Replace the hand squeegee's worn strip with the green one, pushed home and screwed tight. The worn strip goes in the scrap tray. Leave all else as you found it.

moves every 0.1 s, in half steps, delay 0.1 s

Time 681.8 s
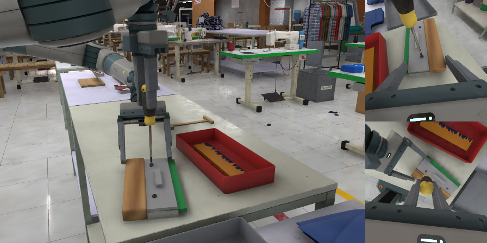C518 R480549438500600500567500426031e465492355 L476588444510564424401500486110e418532562

R496508504500580498500
R496506504500624500500e502498506
R496504506500644500500
R496504506500650500500e502490508
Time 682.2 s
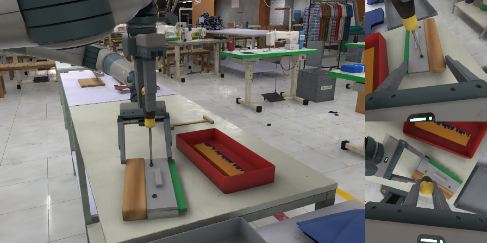C518 R479551438500600500545500411031e465492355 L476588444511564424401500486110e418532562

R496504506500652498500
R498504506500654498500
R498504506502654498500e500490504
R500504504502654500500
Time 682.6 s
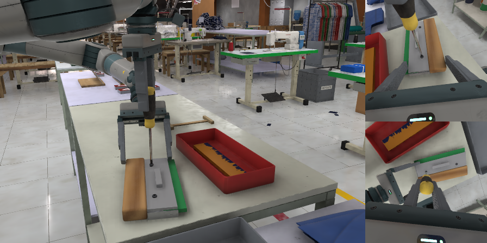C518 R479551439500600499464500407031e465490356 L476588444511564424401500486110e418532562

R500504504502654500500
R502504504502654500500
R502504504500654498500e500490502
R502504502500654498500
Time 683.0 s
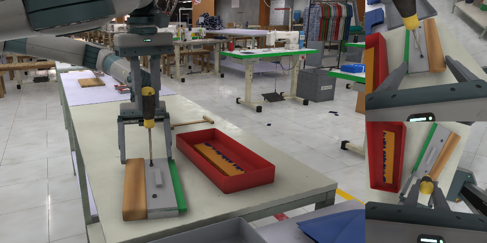C518 R479551440500600500410500456031e465489356 L476588444511564424401500486110e418532562

R502504502500654498500
R502504500502654498500e498490500
R502504498502654498500
R502504498502654498500
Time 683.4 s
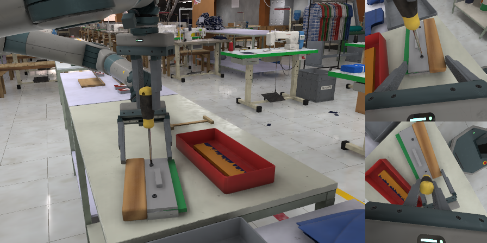C518 R480551440500600499408500539031e465486357 L476588444510564424401500486110e418532562

R502504498502654500500e498490500
R502504498500654500500
R500504496500654500500
R498504496500654498500
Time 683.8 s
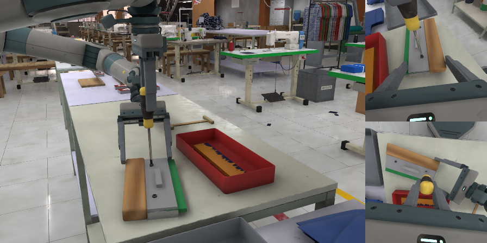C518 R481551439500600500469500595031e465484356 L476588444510564424401500486110e418532562

R498504496500654498500e496488494
R496502496500650498500
R498496498500608498500
R498486500500550498500
